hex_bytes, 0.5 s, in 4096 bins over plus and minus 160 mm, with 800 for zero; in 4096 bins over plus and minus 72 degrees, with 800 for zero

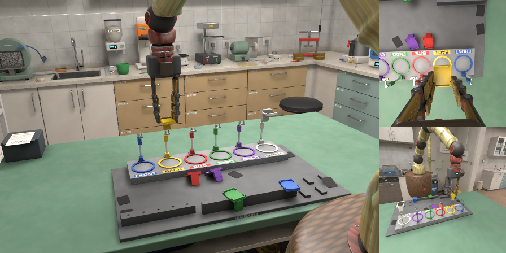R -80 295 933, 0 100 -1, -96 0 -27, 36. Base. Camera 483, -1 34 94, 100 3 0

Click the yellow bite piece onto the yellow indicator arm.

7FC7FB864800800800CB3800800800
